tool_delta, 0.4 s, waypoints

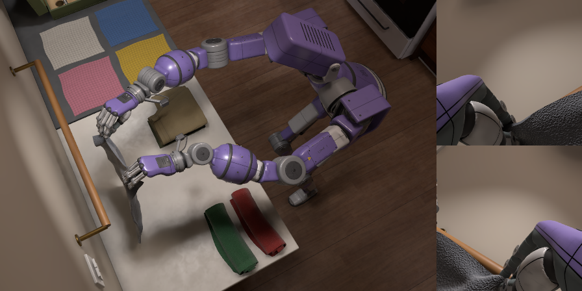R -342 1175 610, -50 57 -65, -39 -82 -42, 0, tips 14 39 124, 20 55 126, 4 53 128, -13 47 122. L -267 1177 466, -80 50 -33, 45 86 23, 0, tips 14 -40 125, 22 -53 126, 4 -50 127, -13 -47 122. Base. Camera 2415, 0 90 44, 100 0 0

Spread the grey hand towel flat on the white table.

R499500500t507541476i499474487m502481489r500501500 L500500499501500500500t507456474i497525487m501515491r500500500 B500500500
